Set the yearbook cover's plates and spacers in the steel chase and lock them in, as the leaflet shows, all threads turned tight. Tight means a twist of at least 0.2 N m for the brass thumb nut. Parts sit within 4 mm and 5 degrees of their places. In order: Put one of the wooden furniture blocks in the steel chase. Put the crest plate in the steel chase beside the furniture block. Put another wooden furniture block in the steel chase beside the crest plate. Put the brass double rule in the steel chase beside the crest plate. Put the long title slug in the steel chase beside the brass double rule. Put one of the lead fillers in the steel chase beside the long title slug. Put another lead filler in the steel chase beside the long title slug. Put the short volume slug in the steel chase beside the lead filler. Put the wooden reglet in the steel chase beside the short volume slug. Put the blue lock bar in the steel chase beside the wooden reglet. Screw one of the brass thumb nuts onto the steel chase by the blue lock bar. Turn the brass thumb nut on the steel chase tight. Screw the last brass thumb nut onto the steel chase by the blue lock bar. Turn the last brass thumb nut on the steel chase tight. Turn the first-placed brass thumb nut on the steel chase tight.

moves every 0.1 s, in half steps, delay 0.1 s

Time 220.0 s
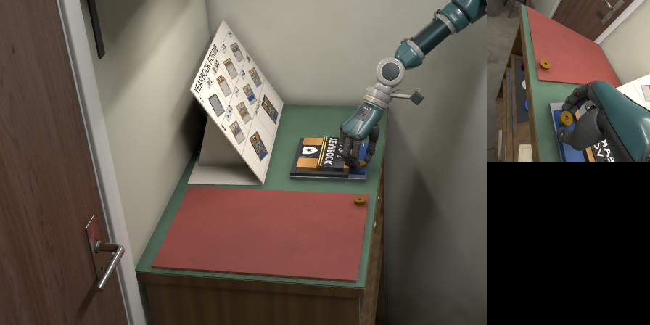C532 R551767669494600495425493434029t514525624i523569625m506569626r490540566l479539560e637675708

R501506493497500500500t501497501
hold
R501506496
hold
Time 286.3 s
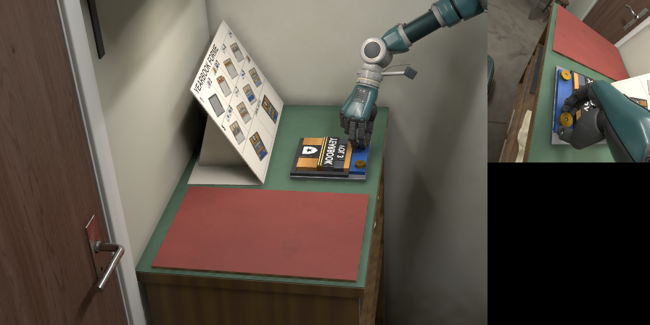C532 R555767693501600501443501418022t515526624i524563625m506564625r490540566l479539560e637676708

R504500498501560501500t500502500i499500500m500499500
R503500500503572500500t501509498i499498499m500494499r500501499l500500498
R501500501501568499500t501515496i499495498m499492497r500500497l501500497
R500500500500556500500t501515496i499492498m499491497
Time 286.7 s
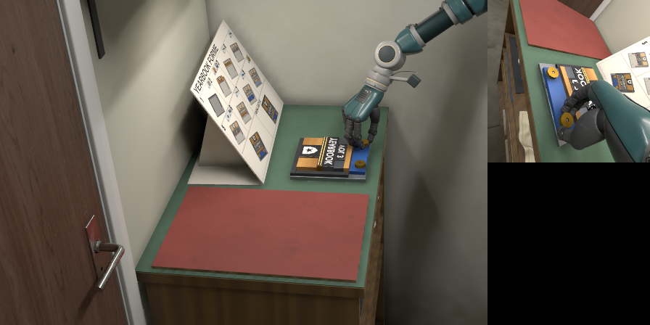C532 R556767693501600501413502451018t515529624i524562625m507564625r490540565l478539559e643671706

R499500501501542501500i499493498r500500497l501501497
R499500501501522501500m499492497r500500497
Rr500500497l501500498
Ri499495498r500500497l500500498
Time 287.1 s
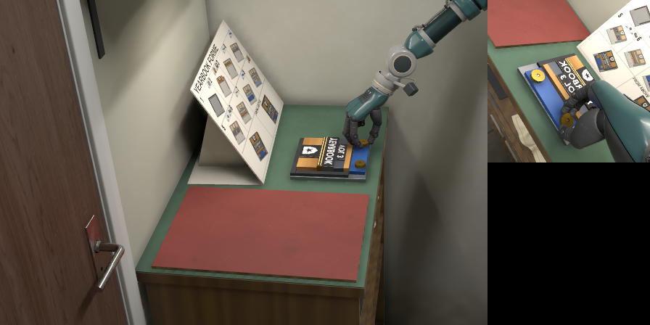C532 R556767692500600500404500474016t515530624i524560625m507563625r490540561l479540555e643667706

Rl500500498
R500500503501496499500t501508498i499497499m499495498
R500494503501484499500t500501500i500499500m500499500r500500501l500500501
R500492503501466499500t500499500i500501500m500501500
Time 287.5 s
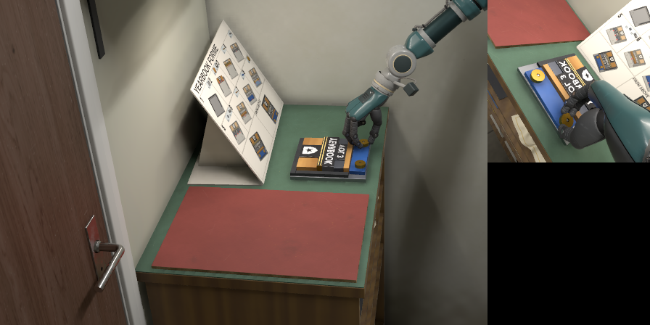C532 R556767692501600500405501469018t515530624i524562625m507564625r490540559l479540553e643668706

R500490503501448499500t499498500i500501500m500501500
R501490499500434500500i500501499m500502499
R501492496500428500500t499498499i500500499m500502499
R501502496500432500500t500498500i499500499m500503500
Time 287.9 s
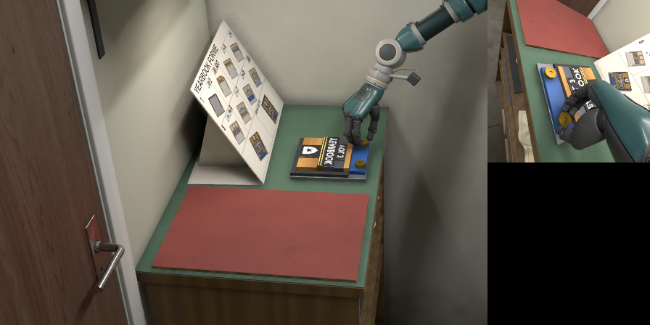C532 R556765693501600501427502431023t515527624i524565625m507566625r490540560l479540554e641673707

R500510497499444499500
R500508497497468500500i500502500r500500501l501500501
Ri500503500r500500502l500500502
Rt500499500
